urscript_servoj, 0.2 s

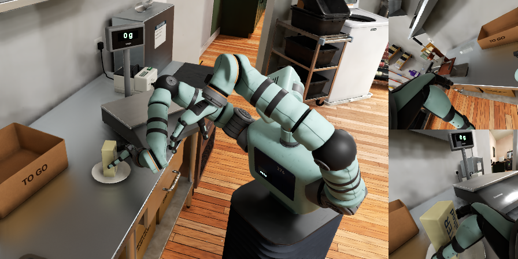R joints 129 66 -120 112 121 -143 -95, 566 -370 977, 71 -50 -50, -57 -82 1, 81, tips 13 -11 103, 18 89 104, 3 89 105. L joints 154 42 -85 72 142 -115 102, 505 -8 1241, 0 0 -100, -100 0 0, 81, tips 13 10 103, 18 -89 104, 3 -90 105. Torso joints 140. Camera 915 535 1701, -52 -67 -53, -82 57 8
servoj([2.2496, 1.1583, -2.1007, 1.9516, 2.1071, -2.4918, -1.6506]) # right
rq_move(0) # right
set_thumb([0.013, -0.011, 0.103]) # right
set_index([0.018, 0.089, 0.104]) # right
set_middle([0.003, 0.089, 0.105]) # right
servoj([2.6951, 0.7299, -1.4881, 1.2629, 2.4701, -2.0064, 1.7734]) # left
rq_move(0) # left
set_thumb([0.013, 0.010, 0.103]) # left
set_index([0.018, -0.089, 0.104]) # left
set_middle([0.003, -0.090, 0.105]) # left
set_torso([0.140])

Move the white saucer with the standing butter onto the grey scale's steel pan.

set_thumb([0.012, -0.010, 0.104]) # right
